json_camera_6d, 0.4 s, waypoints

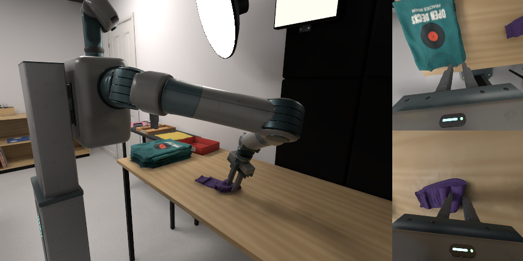R 167 262 1038, -19 83 52, 47 55 -70, 31. L -241 -23 1281, -1 97 23, 65 18 -74, 30. Base. Camera 512, 0 -97 -22
{"right": {"position": [0.167, 0.262, 1.038], "rotation": [0.863, -0.110, 0.494, 0.468, 0.545, -0.696], "gripper": 0.031}, "left": {"position": [-0.241, -0.023, 1.281], "rotation": [0.757, -0.146, 0.637, 0.653, 0.177, -0.736], "gripper": 0.030}, "base": [0.000, 0.000, 0.000]}

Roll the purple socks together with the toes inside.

{"right": {"position": [0.165, 0.261, 1.041], "rotation": [0.863, -0.111, 0.493, 0.469, 0.541, -0.698], "gripper": 0.019}, "left": {"position": [-0.241, -0.023, 1.281], "rotation": [0.757, -0.146, 0.637, 0.653, 0.177, -0.736], "gripper": 0.030}, "base": [0.000, 0.000, 0.000]}
